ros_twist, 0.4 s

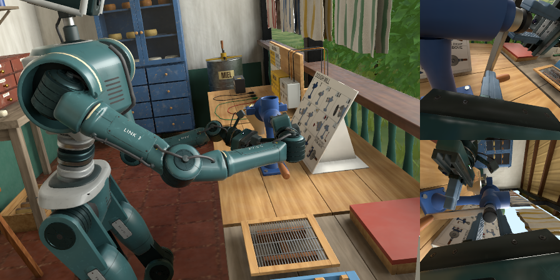R 574 54 200, -1 100 0, -18 0 98, 28. L 556 96 101, 84 -48 -25, -50 -87 0, 0. Base. Camera 390 -1061 560, -2 94 -33, 99 -1 -11

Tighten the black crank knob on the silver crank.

right_twist: {linear: {x: 0.000, y: 0.000, z: 0.002}, angular: {x: 0.00, y: 0.00, z: 0.00}}
right_gripper: {position: 0.041}
left_twist: {linear: {x: 0.000, y: 0.000, z: 0.000}, angular: {x: 0.00, y: 0.00, z: 0.00}}
left_gripper: {position: 0.000}
cmd_vel: {linear: {x: 0.000, y: 0.000}, angular: {z: 0.000}}
